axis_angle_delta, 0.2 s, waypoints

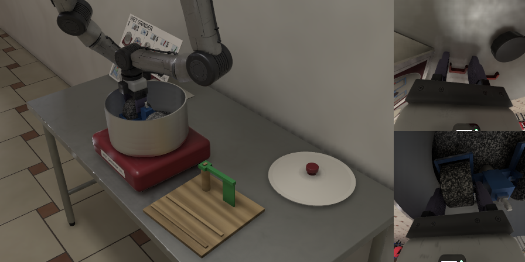R 114 -6 190, -1 0 -100, -46 -89 0, 62. L 329 103 12, 0 0 -100, -98 18 0, 41. Base. Camera -1054 -811 987, 75 37 -55, 42 -91 -4

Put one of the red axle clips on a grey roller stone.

right position: 0.0 0.0 0.0
left position: 0.0 0.0 0.0; gripper: 0.1
base: 0.0 0.0 0.0
